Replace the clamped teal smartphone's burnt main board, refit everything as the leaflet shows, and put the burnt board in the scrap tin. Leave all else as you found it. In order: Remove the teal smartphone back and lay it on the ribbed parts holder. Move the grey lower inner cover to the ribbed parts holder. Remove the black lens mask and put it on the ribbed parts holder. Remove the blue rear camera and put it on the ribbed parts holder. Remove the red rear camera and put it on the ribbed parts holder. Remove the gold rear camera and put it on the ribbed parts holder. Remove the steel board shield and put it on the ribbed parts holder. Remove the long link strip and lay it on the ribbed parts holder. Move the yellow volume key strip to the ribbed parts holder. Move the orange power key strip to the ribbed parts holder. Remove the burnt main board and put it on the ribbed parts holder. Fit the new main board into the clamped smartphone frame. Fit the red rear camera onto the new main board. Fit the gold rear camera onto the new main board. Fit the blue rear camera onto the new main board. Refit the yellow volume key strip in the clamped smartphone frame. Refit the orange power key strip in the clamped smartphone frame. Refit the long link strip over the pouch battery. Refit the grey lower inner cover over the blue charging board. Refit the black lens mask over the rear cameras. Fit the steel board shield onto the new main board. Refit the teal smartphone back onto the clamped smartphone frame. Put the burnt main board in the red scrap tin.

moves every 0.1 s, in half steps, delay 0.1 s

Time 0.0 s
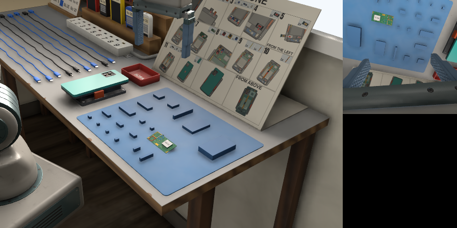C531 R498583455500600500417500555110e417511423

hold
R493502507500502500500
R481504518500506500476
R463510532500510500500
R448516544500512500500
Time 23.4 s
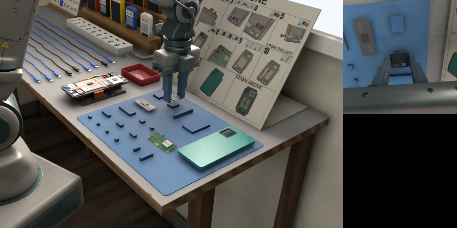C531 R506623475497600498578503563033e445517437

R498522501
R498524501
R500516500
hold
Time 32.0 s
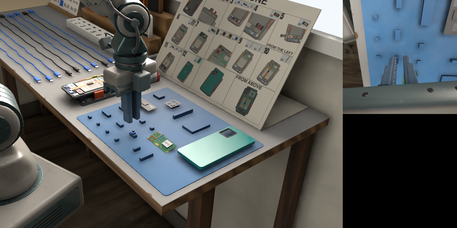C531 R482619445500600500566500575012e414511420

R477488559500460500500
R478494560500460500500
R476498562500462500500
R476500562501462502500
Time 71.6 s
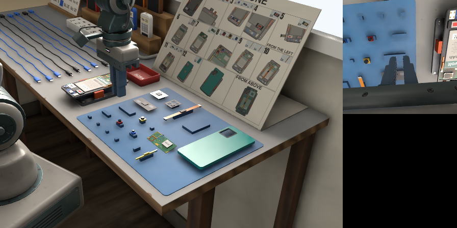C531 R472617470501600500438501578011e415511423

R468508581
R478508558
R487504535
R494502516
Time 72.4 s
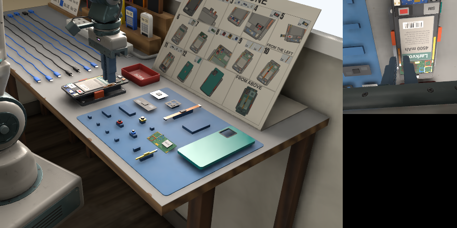C531 R464619489500600500438500578011e420512430

R502508499
R502518499
R502518499
R500512500
hold
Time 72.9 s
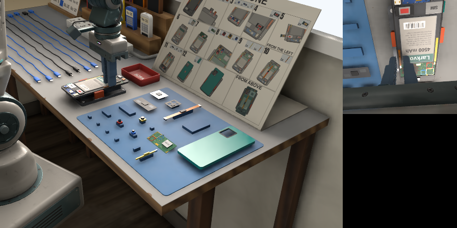C531 R465621489500600500438500578011e422512431

hold
hold
R500500500500500500495
hold
hold
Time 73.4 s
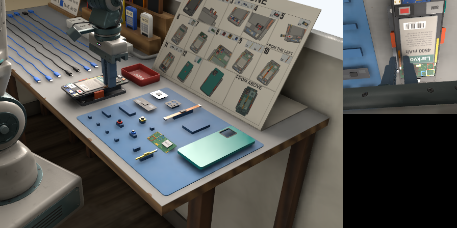C531 R464622489500600500438500578011e422512432

hold
R500500500500500500495
hold
hold
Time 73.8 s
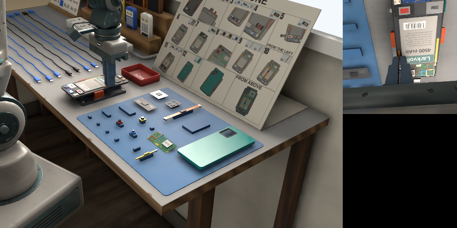C531 R464622489500600500438500578002e422512432

R500498500
R500496500
R500494500
hold
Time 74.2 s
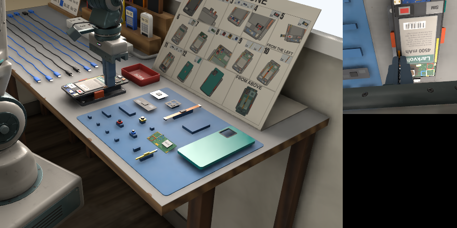C531 R464622489500600500438500578001e422512431

hold
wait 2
R500490500
R502480496
R507480481
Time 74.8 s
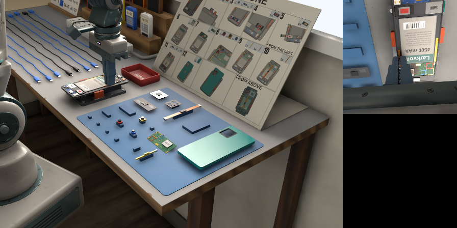C531 R464621489500600500438500578001e421512431

R512486463
R521490438
R528490419498500501500
R533494409
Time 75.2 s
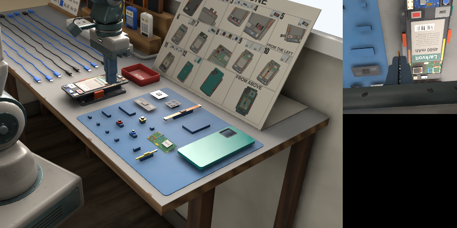C531 R467617482500600500438500578001e418511426

R534498406
R532500404
R531500402
R532500404
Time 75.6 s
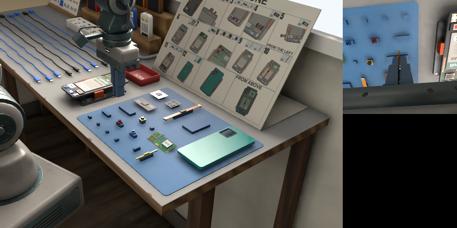C531 R473616463500600500438499578001e413511420

R534500403
R534502403
R534508406
R530518415
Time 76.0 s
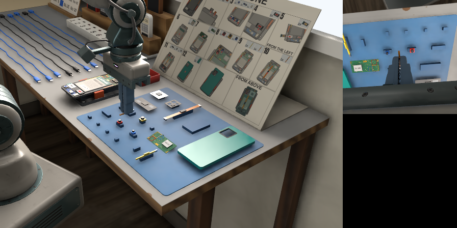C531 R480617443499600500438499578001e410511417

R526526427
R518526447
R511518466
R504510485
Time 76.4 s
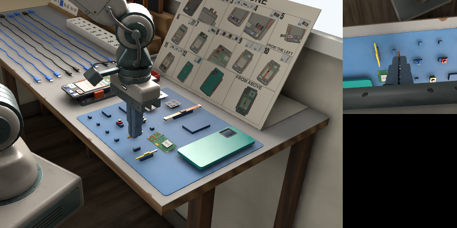C531 R485621429499600500438499578001e414511419

hold
hold
hold
hold
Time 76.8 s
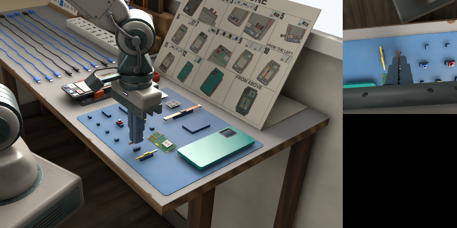C531 R486622427500600500438500578001e416511419

R503510501
R503520501
R502522499
R500516500
hold
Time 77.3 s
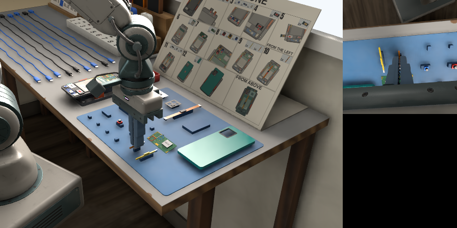C531 R486625427499600500438500578001e418511420

hold
hold
R500500500500500500510
R500498500
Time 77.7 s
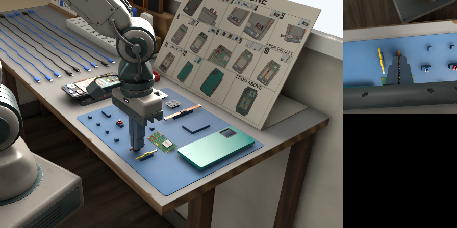C531 R486626427500600500438500578004e419511420

R500488500
R499478503
R496470519
R489468541500500500515
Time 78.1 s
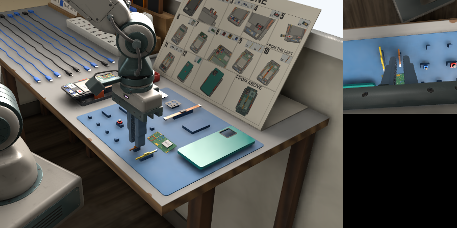C531 R486623427500600500438500578011e417511420

R482470570
R476476590
R473486604
R474494609
